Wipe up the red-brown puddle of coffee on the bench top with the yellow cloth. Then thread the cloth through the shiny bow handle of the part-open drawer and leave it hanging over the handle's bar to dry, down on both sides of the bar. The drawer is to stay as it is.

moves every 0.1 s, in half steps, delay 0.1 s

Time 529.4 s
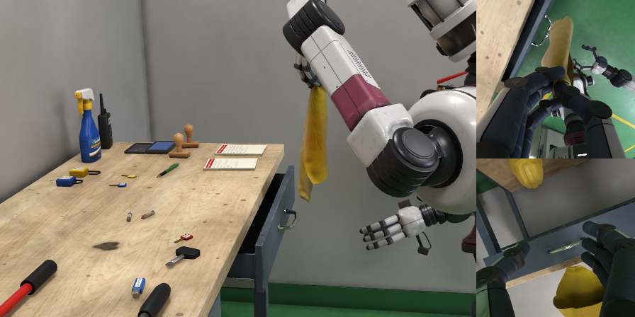C516 R582677667408538509480472406068t500456645i523542647m500542647r477542647e713636659 L546571670500600500596500529000t500507645i523502644m500492650r477506644e538533594

hold
hold
hold
L491506500
L480514500
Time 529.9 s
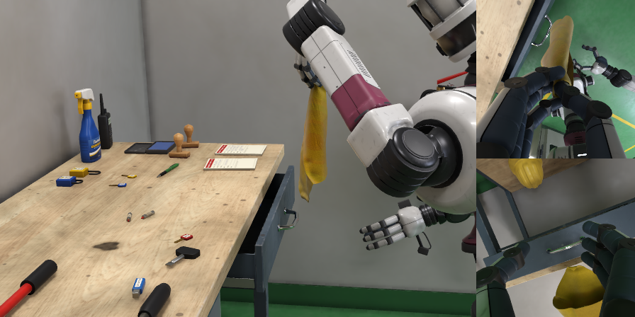C516 R582677667408538509480472406068t500456645i523542647m500542647r477542647e713636659 L546571670500600500596500529000t500507645i523502644m500492650r477506644e538533594

L471522500
L467524500
L464526499
L464528499
L471532498
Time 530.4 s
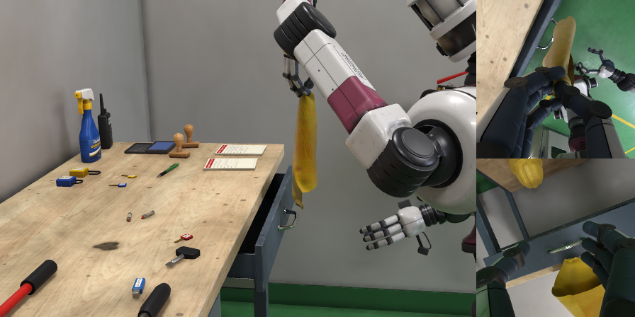C516 R582677667408538509480472406068t500456645i523542647m500542647r477542647e713636659 L538577670500600500596500529000t500507645i523502644m500492650r477506644e533535593

L482536499e474516496
L491544500
L498552501
L500556500
L500560500
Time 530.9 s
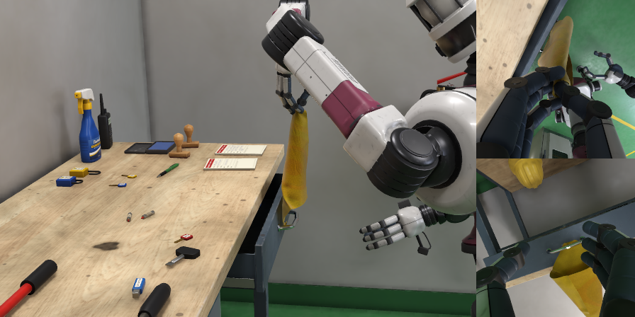C516 R582677667408538509480471406068t500456645i523542647m500542647r477542647e713636659 L534587670500600500596500529000t500507645i523502644m500492650r477506644e527538591

L494560501
L486554502
L469544505e480526505
L458534508
L455526507
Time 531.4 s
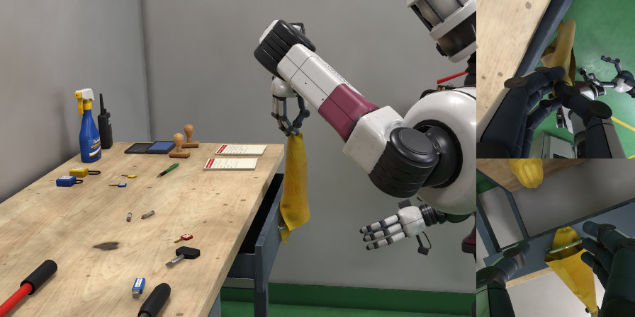C516 R582677667408538509480472406068t500456645i523542647m500542647r477542647e713636659 L530603671500600500596500529000t500507645i523502644m500492650r477506644e522543592

L463518506
L479510503
hold
hold
hold
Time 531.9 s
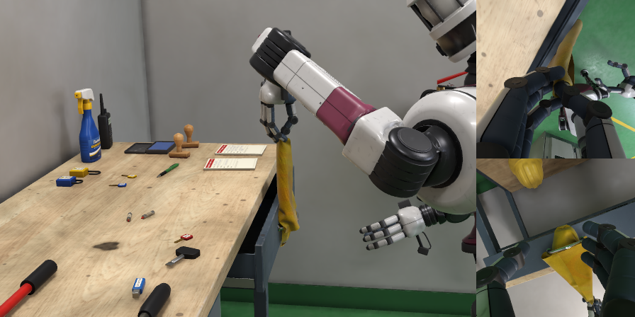C516 R582677667408538509480472406068t500456645i523542647m500542647r477542647e713636659 L523606672500600500596500529000t500507645i523502644m500492650r477506644e520547593

hold
hold
hold
hold
hold
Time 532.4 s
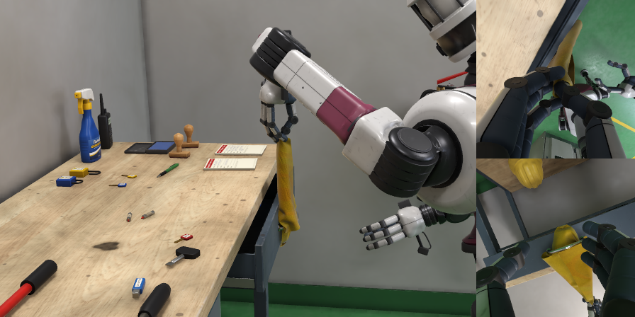C516 R582677667408538509480472406068t500456645i523542647m500542647r477542647e713636659 L523606672500600500596500529000t500507645i523502644m500492650r477506644e520547593

hold
hold
hold
R483500501504500505500t500496500i500504500m500504500r500504500 L498500501
R461502502510500508500t500488500i500512500m500512500r500512500
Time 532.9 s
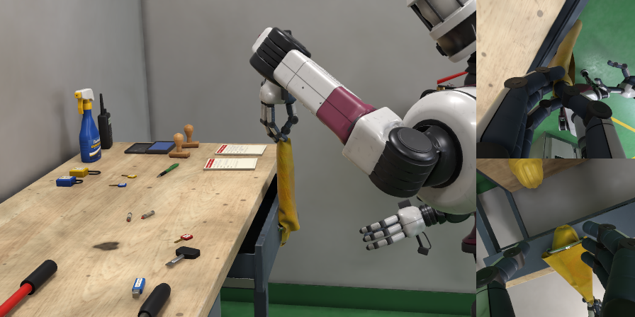C516 R582677667408537509480472406069t500456645i523542647m500542647r477542647e713636659 L523606672500600500596500529000t500507645i523502644m500492650r477506644e520546593

R438502504517500512500
R422502507520500515500
R413502506522500519500
R410502505524500520500
R411502507524502520500
